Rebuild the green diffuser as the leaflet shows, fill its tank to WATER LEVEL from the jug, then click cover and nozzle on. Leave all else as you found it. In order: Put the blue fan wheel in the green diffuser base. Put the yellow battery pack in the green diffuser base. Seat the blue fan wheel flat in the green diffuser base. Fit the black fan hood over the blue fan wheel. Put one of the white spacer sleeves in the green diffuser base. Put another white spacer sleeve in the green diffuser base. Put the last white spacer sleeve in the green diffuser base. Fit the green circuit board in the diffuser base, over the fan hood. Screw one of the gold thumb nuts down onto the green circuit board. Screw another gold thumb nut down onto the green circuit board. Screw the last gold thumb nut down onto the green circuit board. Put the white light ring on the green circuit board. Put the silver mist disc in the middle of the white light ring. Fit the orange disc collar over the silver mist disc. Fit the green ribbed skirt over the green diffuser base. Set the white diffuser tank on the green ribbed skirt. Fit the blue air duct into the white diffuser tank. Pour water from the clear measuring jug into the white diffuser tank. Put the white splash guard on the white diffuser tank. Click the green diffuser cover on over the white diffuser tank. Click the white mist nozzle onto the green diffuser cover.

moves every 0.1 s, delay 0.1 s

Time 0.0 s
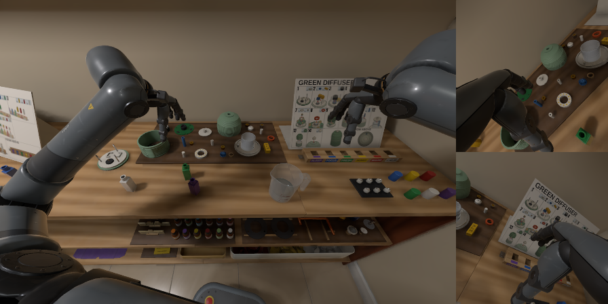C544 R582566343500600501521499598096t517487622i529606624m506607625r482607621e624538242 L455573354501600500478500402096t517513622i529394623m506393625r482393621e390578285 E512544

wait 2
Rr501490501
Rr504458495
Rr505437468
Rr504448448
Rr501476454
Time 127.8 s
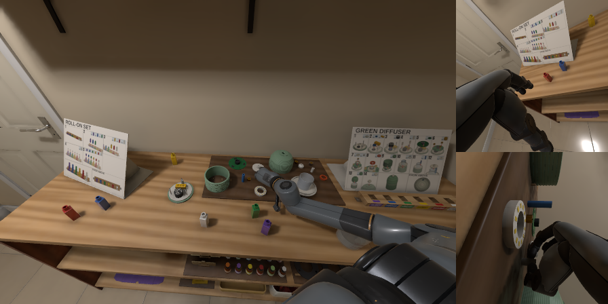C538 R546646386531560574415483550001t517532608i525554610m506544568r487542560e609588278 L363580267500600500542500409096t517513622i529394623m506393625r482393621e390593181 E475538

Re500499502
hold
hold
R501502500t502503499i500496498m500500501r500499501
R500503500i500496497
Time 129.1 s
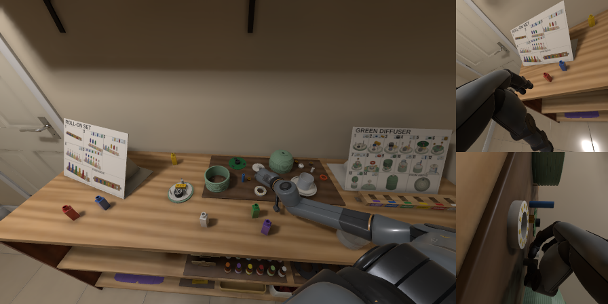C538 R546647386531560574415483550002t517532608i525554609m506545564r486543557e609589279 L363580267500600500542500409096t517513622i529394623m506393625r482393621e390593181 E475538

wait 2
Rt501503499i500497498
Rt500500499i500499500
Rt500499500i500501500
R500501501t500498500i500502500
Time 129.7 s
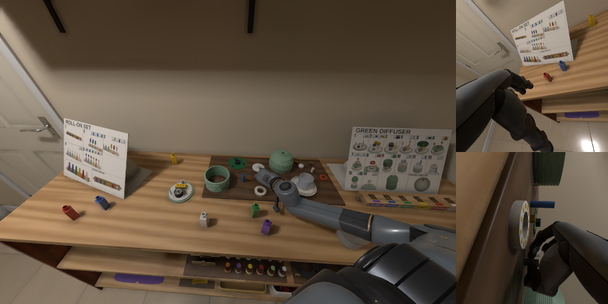C538 R546648385531560574415483550002t516531607i525555610m506545563r486543557e609589278 L363580267500600500542500409096t517513622i529394623m506393625r482393621e390593181 E475538

Rt500497501i500503500
Rt500496500i500505500m500500501r500500501
Rt500492501i501511500m500499505r500499505
Rt501492500i501512500m500498507
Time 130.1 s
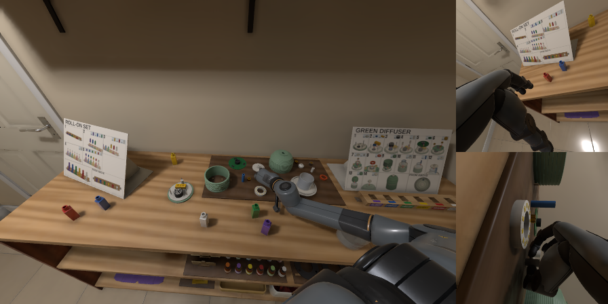C538 R546648386531560574415483550008t516528608i525559609m506545564r486543557e608589278 L363580267500600500542500409096t517513622i529394623m506393625r482393621e390592181 E475538

Rt501496500m500499508r500499505
Rt501500500m500500506r500499505
R499497498r500499504
R498492495t500501500m500500502r500499503
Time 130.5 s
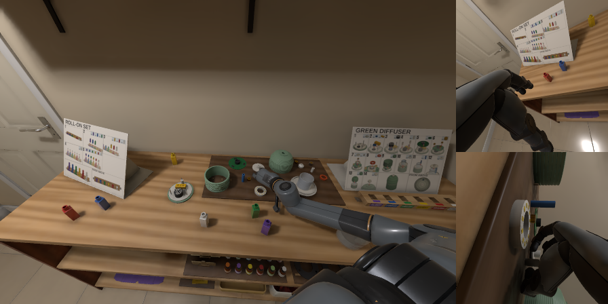C538 R546647385531560574415483550018t517523608i526569609m506544573r487541565e609588278 L363580267500600500542500409096t517513622i529394623m506393625r482393621e389592181 E475538

R497487492
R496484489m500500501
R495483489
R495483490
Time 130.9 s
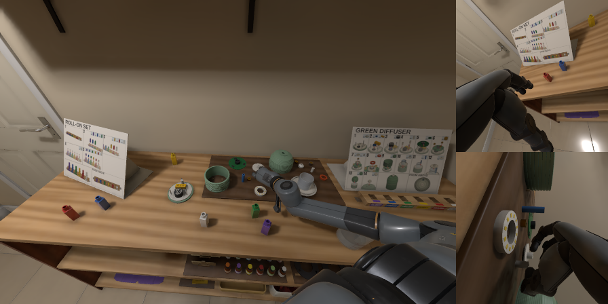C538 R544641381531560574415483550017t517523608i526570609m506544575r487540566e611583278 L363580267500600500542500409096t517513622i529394623m506393625r482393621e389593181 E475538

R497488492
R499494496
hold
hold
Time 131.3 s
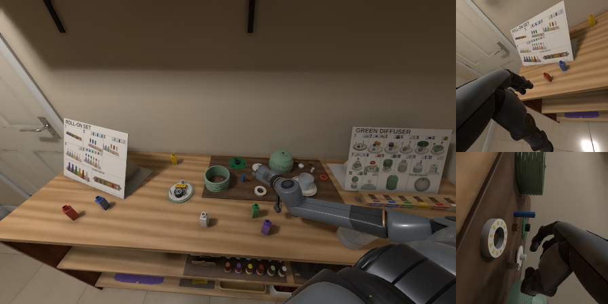C538 R544637379531560574415483550017t517523608i526570609m506544575r487540566e613580278 L363580267500600500542500409096t517513622i529394623m506393625r482393621e390593181 E475538

hold
R500494501498503501500i500499499
R500488502496506502500t500503499i500496498m500500499r500500499
R501486503493510504500t500502500i500497500m500500501r500500501
R503487504490515507500t500501500i500499500m500500501r500500501e498482517
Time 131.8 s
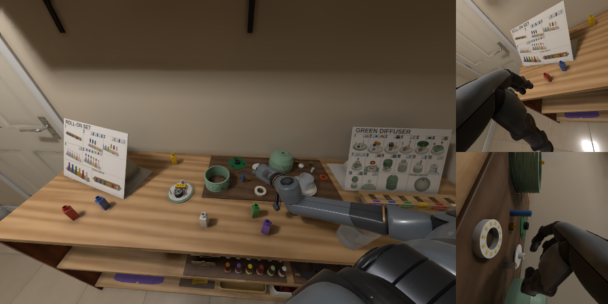C538 R544634380534564569419483556015t517524607i526567608m506544574r487540566e613575281 L363580267500600500542500409096t517513622i529394623m506393625r482393621e389593181 E475538

R504489505488518509500t500503499i500498499m500500498r500500499e496486517
R505493505487519510500t500499500i500499500m500500499r500500499
R506495505488520511500t500501500i500498500
R507497506489520512500i500501501m500500501r500500501
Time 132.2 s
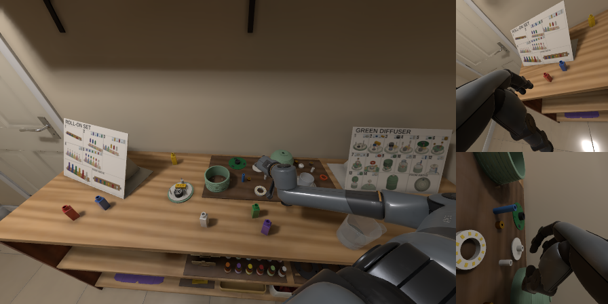C538 R546631381539580546440485578013t517526607i526566608m506544574r487540566e611572287 L363580267500600500542500409096t517513622i529394623m506393625r482393621e390593181 E475538

R507500506490520513500t500502500i500499500
R507502505492520514500t500501500i500501500m500500501
R507505505494520514500
R506508504495519513500
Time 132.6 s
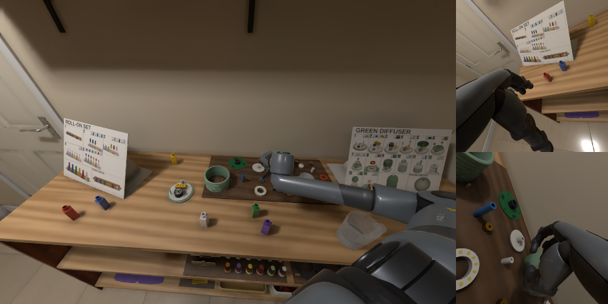C538 R549632382531592522469488594011t517527607i526566608m506544575r487540567e609577289 L363580267500600500542500409096t517513622i529394623m506393625r482393621e390592181 E475538

R504512503496515511500
R503514502498510508500
R502510501499505504500t500499500
R501503500500502501500
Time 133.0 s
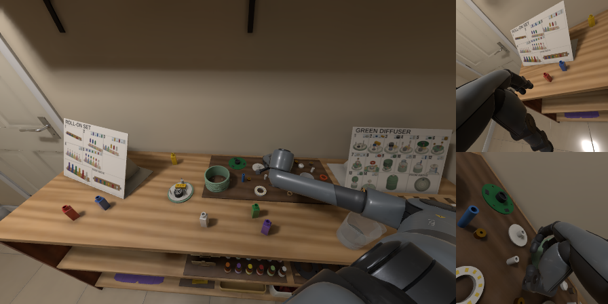C538 R550637383520597512491490599011t517527607i526566608m506544575r487540567e607583288 L363580267500600500542500409096t517513622i529394623m506393625r482393621e390592181 E475538

hold
hold
R498504501
R496510503
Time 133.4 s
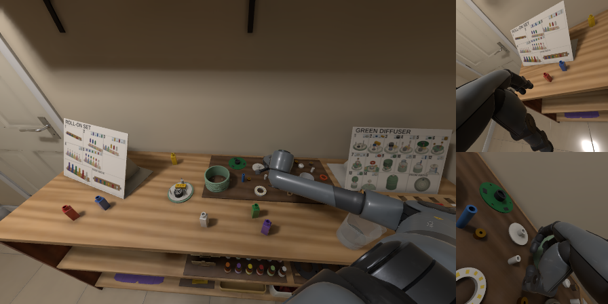C538 R550637383520597512492490599012t517526607i526566608m506544575r487540567e607583289 L363580267500600500542500409096t517513622i529394623m506393625r482393621e390593181 E475538

R495515505
R495519505e493509504
R497517503
R499513501
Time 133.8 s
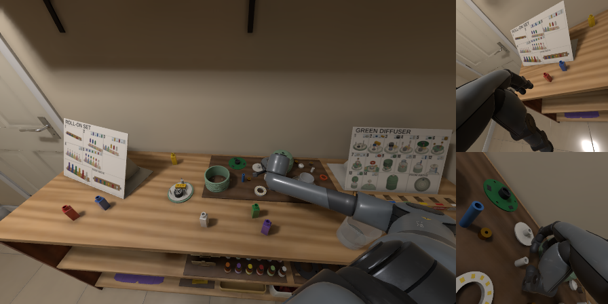C538 R548645385520597511492490599012t517526607i526566608m506544575r487540567e603587290 L363580267500600500542500409096t517513622i529394623m506393625r482393621e390592181 E475538

R500508500
R500502499
hold
hold
